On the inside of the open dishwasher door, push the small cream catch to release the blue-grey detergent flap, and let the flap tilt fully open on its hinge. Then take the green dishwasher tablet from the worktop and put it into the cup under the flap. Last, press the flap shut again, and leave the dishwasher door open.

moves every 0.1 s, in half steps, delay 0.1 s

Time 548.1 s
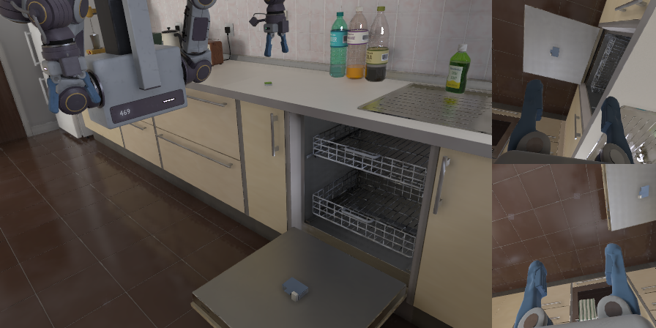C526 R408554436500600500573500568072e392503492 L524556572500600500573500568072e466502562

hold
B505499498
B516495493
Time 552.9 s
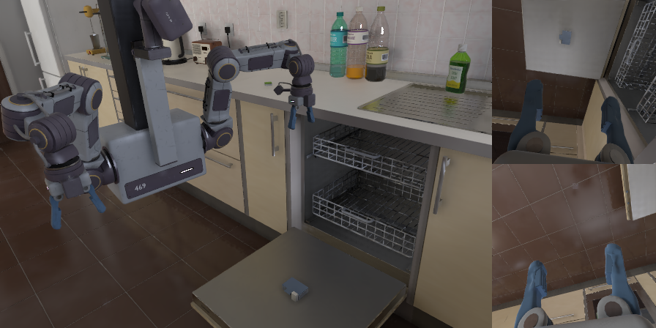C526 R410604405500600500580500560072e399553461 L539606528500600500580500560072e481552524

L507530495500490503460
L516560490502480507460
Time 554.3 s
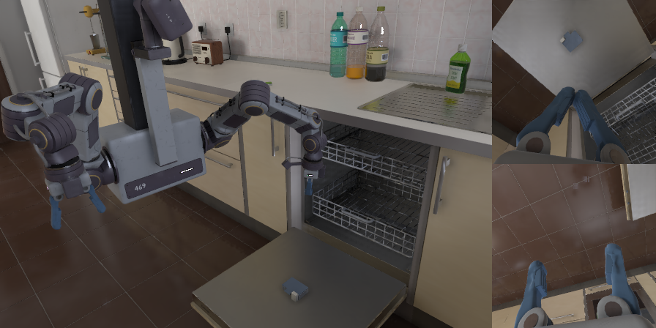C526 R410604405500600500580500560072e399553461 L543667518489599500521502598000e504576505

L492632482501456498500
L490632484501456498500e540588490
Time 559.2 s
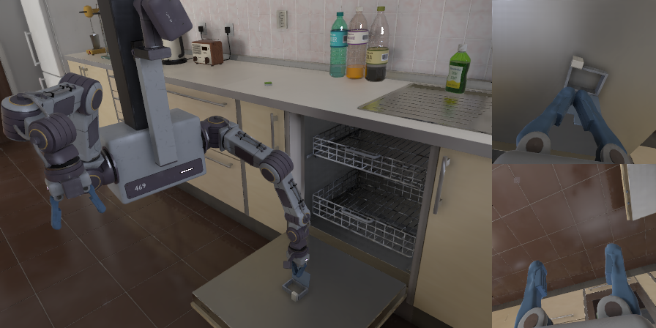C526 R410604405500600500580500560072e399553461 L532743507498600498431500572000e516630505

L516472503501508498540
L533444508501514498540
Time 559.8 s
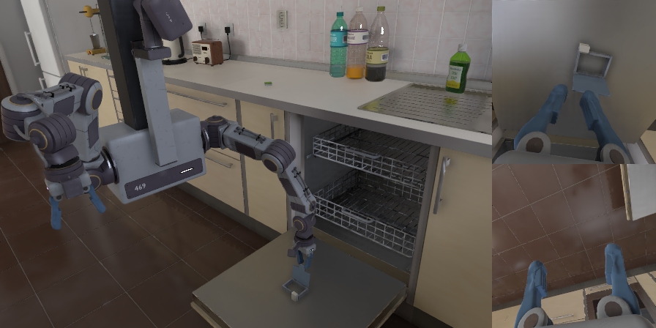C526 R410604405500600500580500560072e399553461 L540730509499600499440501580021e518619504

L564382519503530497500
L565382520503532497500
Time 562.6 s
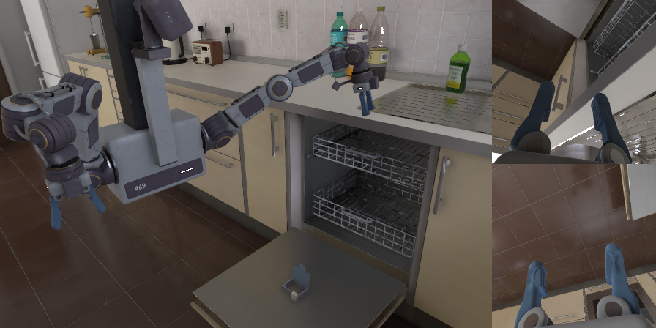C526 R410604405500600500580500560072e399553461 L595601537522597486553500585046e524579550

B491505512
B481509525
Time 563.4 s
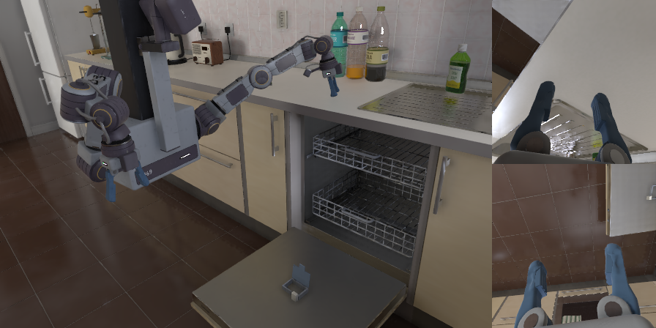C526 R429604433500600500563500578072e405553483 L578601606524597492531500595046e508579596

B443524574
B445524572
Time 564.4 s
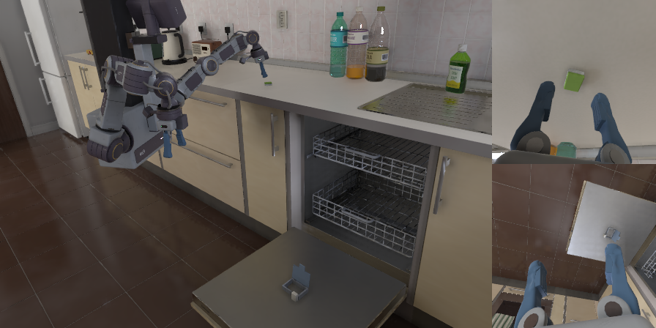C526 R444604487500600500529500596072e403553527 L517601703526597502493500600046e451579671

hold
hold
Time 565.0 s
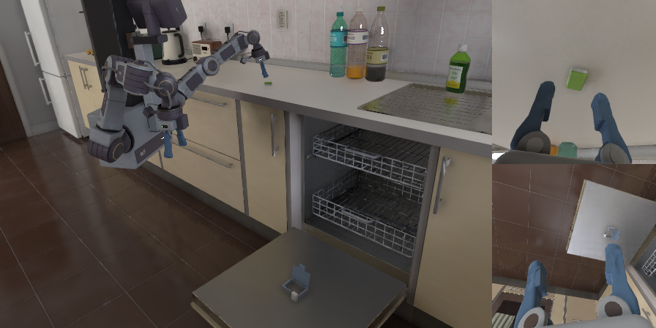C526 R445604486500600500529500596072e403553526 L518601702525597502493500600046e452579671

L519534509
L520544507
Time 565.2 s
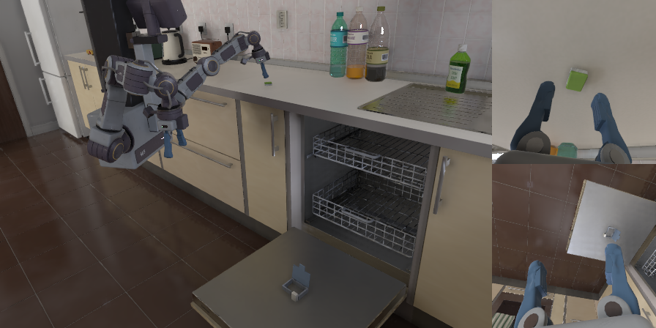C526 R444604487500600500529500596072e403553526 L518603702525597502493500600046e452579671

L514542505500498500500
L506536502
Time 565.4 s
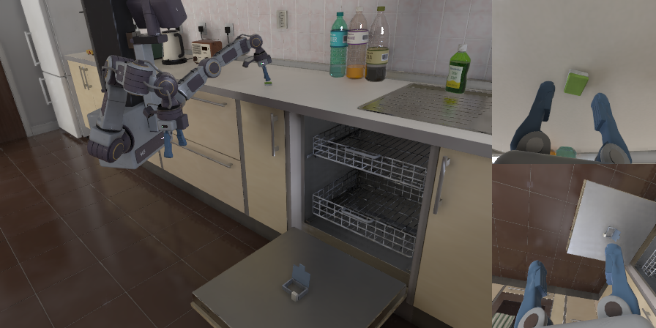C526 R445604486500600500529500596072e403553526 L521608703525597502492500600046e453582671

L502530501
L500518500
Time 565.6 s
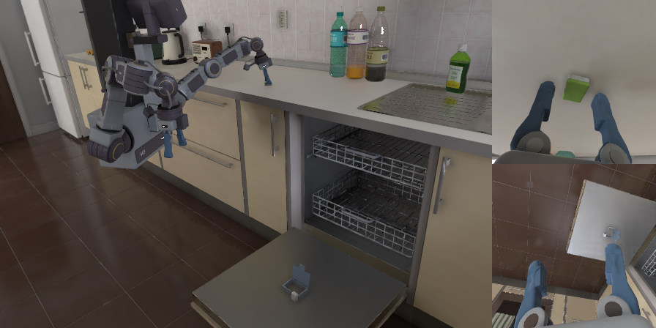C526 R444604486500600500529500596072e403553526 L521610703525597502492500600046e453582671

hold
L500502500
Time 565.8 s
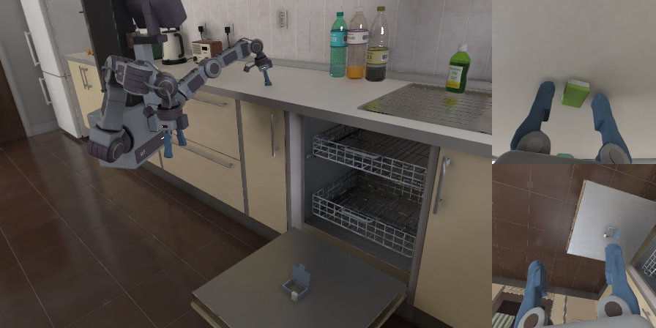C526 R444604487500600500529500596072e403553526 L521612703525597502491500600046e453582671

hold
hold
L500500500500500500476
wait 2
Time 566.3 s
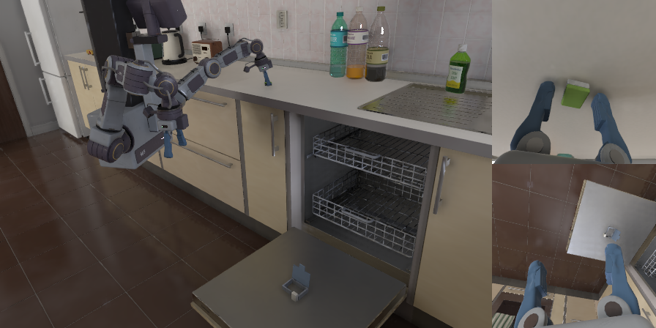C526 R444604487500600500529500596072e403553526 L521612703525597502491500600046e453582672

hold
hold
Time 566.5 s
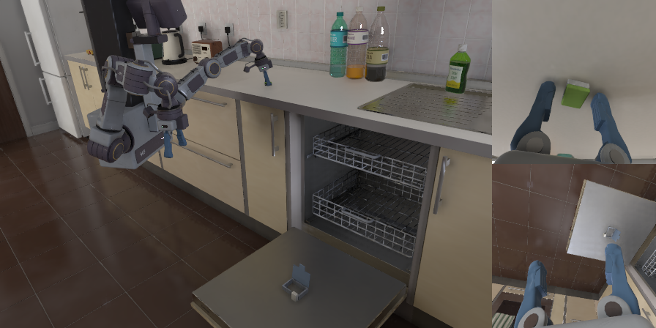C526 R444604486500600500529500596072e403553526 L521612703525597502491500600042e453582672

hold
hold
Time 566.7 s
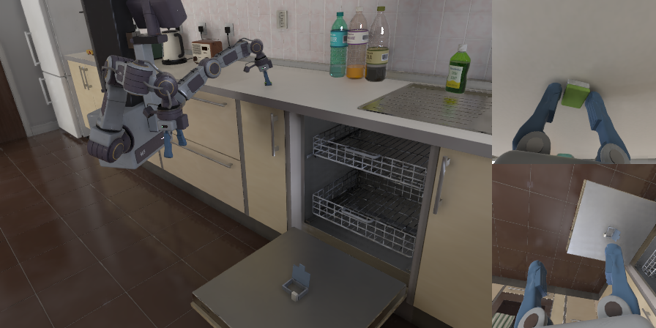C526 R444604486500600500529500596072e403553526 L521612703525597502491500600026e453582672

hold
L500488500500500500496
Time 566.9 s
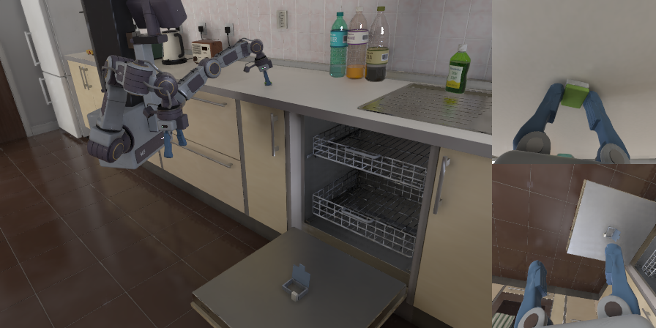C526 R444604486500600500529500596072e403553526 L521612703525597502491500600025e453582672

L499464502
L499446502
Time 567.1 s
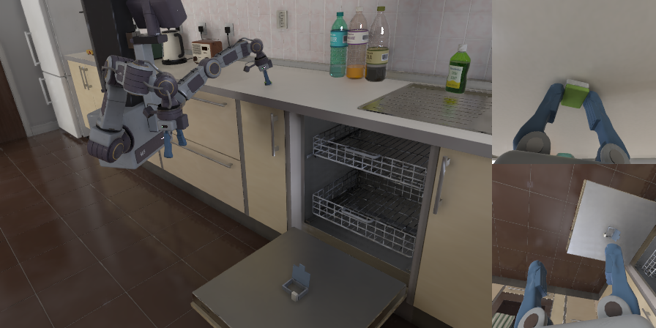C526 R444604486500600500529500596072e403553526 L521610703525597502491500600025e453582671

L500440500
L501452498
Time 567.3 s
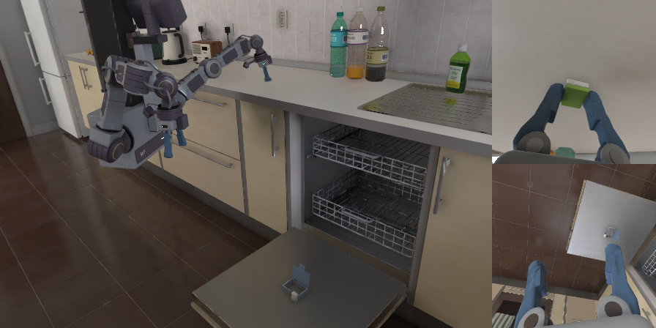C526 R444604487500600500529500596072e403553526 L521605704525597502492500600025e454582671

L500472497
hold
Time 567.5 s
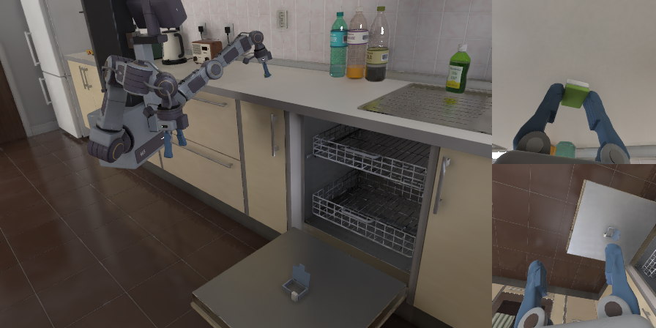C526 R444604487500600500529500596072e403553526 L521601704525597502492500600025e456583670

hold
L500500500
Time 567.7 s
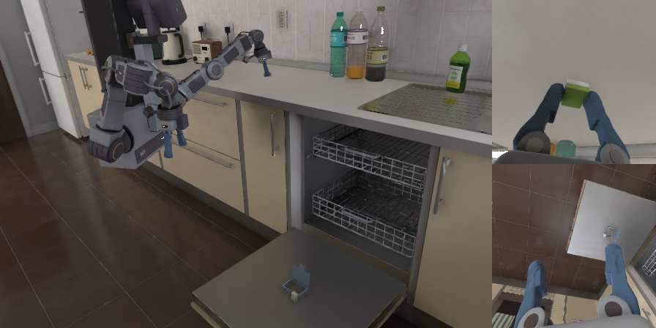C526 R444604486500600500529500596072e403553526 L520600703525597502492500600025e456584669

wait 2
B501500499
B505497494
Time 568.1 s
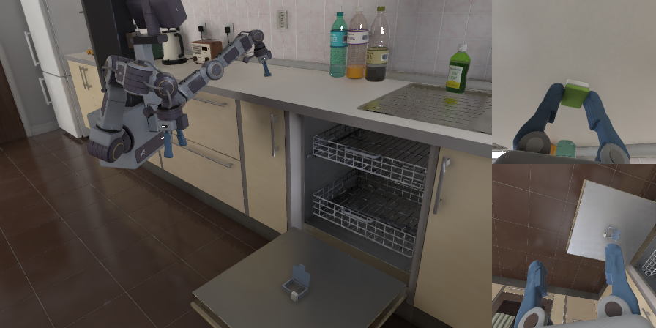C526 R444604486500600500529500596072e403553526 L521600703525597502491500600025e456584669

B514492485
B524486474
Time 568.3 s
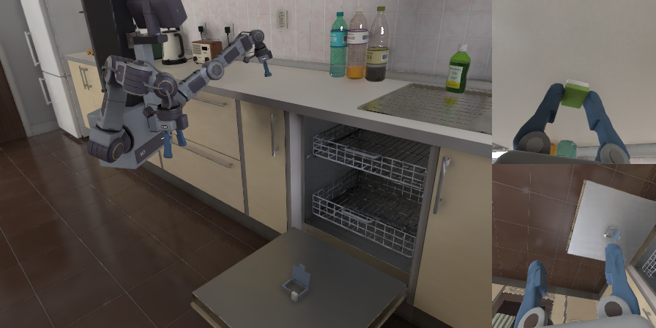C526 R444604486500600500530500595072e403553526 L522600702525597502492500600025e458584668

B533480463
B541475454
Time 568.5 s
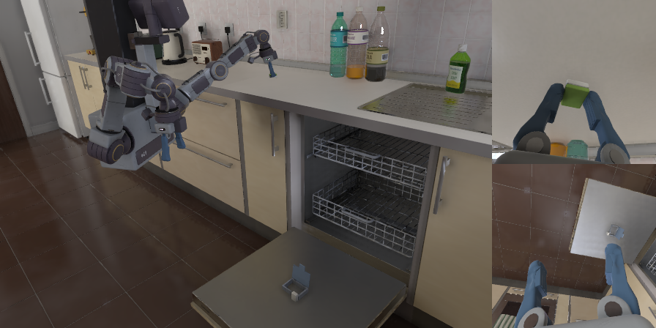C526 R444605480500600500534500594072e405553521 L530600693525597501496500600025e465584661

B547471448
B551468443
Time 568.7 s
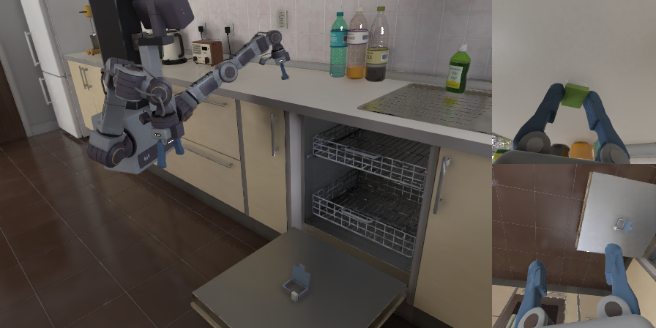C526 R444604468500600500540500592072e407553512 L544600675525597500503500600025e477584648

B554466440
L500500497498500499500 B555465438
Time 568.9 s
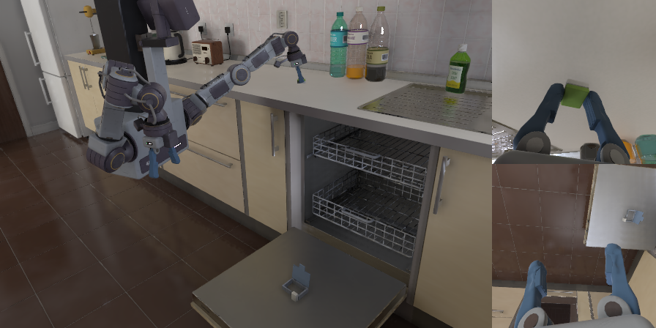C526 R442604453500600500548500588072e409553500 L560600650525597497511500599025e490584629

B554466439
B551468442
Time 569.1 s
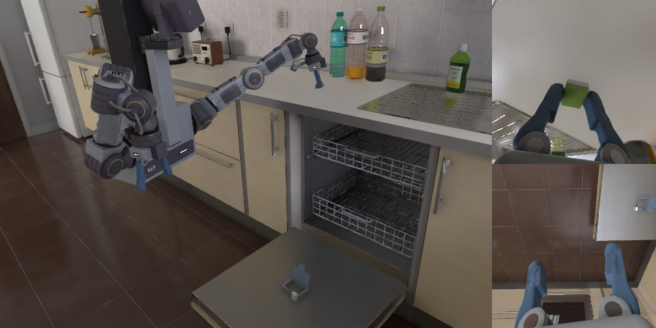C526 R439604437500600500556500583072e411553487 L575600622525597495521500598025e504584608

B546471447
B540474454
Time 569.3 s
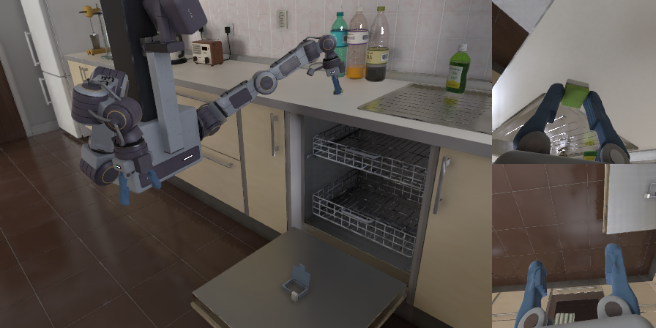C526 R433604418500600500565500576072e410553469 L589600587524597492532500595025e518584577

B530480462
B513486472
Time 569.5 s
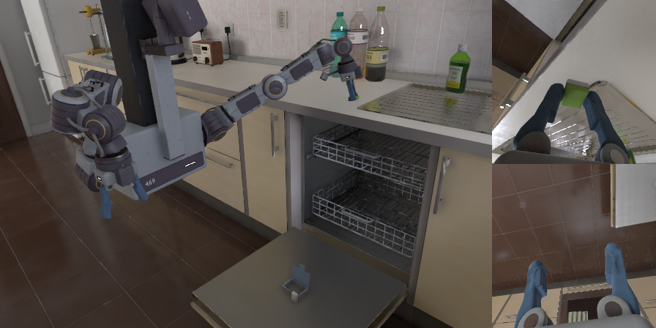C526 R430604410500600500569500572072e410553465 L594600570524597490537500593025e521584569

B501491483
B498496493
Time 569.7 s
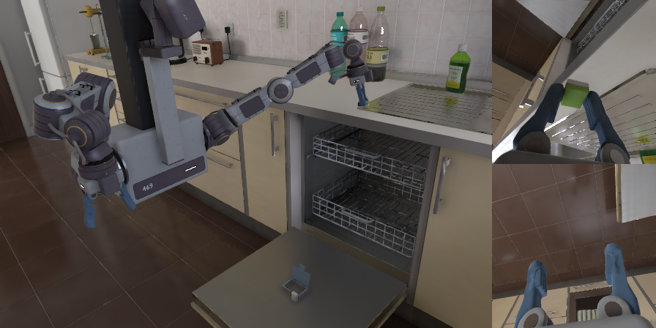C526 R425604403500600500572500569072e407553460 L597600556524597489541500591025e524584559

hold
hold
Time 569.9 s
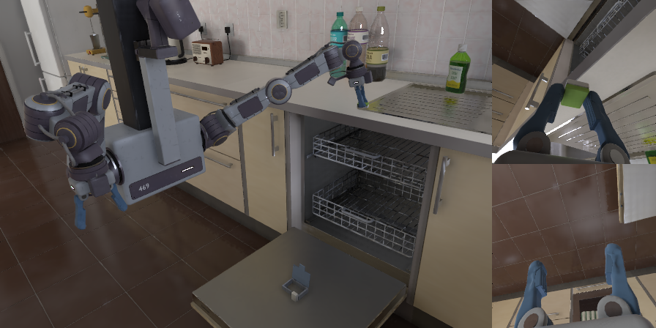C526 R421604405500600500573500568072e405553460 L595601555523597489542500591025e523584557

hold
hold
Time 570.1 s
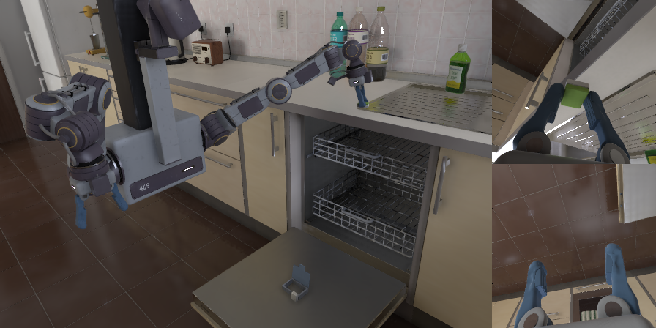C526 R422604405500600500573500568072e406553460 L596600555523597489542500591025e523584557

hold
hold
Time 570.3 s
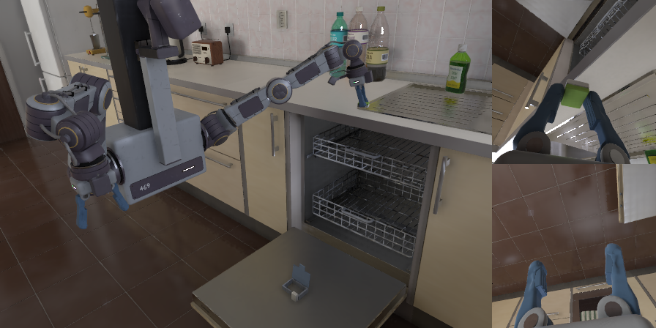C526 R422604405500600500573500568072e406553460 L596600555523597489542500591025e523584557

hold
hold
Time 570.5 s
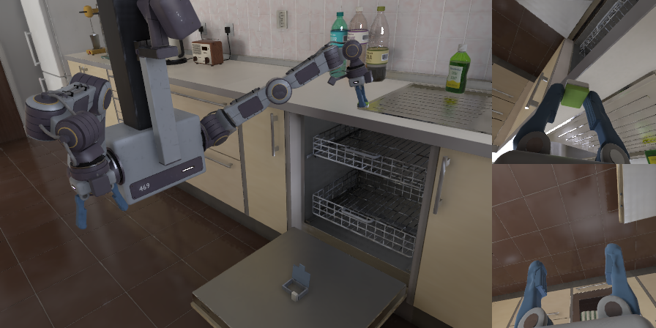C526 R422604405500600500573500568072e406553460 L596600555523597489542500591025e523584557

hold
L487506473502492504500e480462496
